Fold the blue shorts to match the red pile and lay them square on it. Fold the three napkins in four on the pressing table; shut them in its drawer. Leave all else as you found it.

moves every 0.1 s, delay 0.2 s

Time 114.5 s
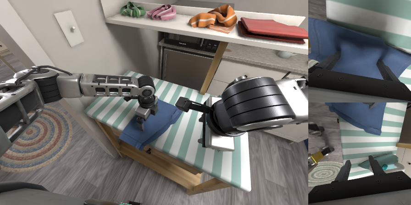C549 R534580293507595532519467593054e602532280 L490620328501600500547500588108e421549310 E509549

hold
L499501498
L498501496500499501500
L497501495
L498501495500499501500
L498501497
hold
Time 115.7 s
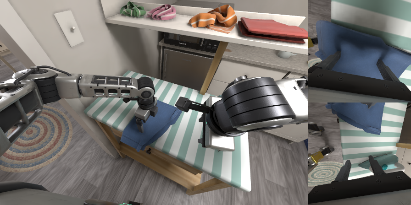C549 R534580293507595532519467593054e602532280 L489620326500600500545500589108e421549310 E509549

L500482501506500496495
L500485502510500495500
L501488502514500494496
L500490501515500493500
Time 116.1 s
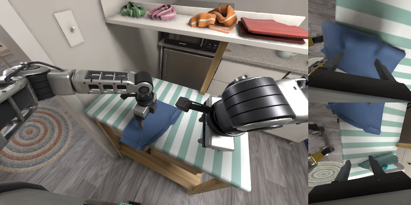C549 R534580293507595532519467593054e602532280 L489612326503600504545495589093e417546310 E509549

L498491500515500493496
L498493498514500492500
L498494498514500492496
L498494498515500493500
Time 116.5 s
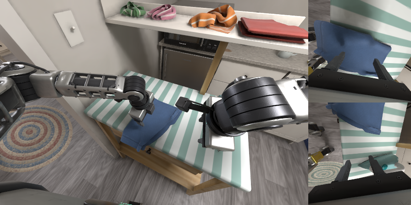C549 R534580293507595532519467593054e602532280 L489607327513596526543471586085e410545307 E509549

L497495496515500493496
L496496495515500493500
L496496495515500493500
L495497494515500493500
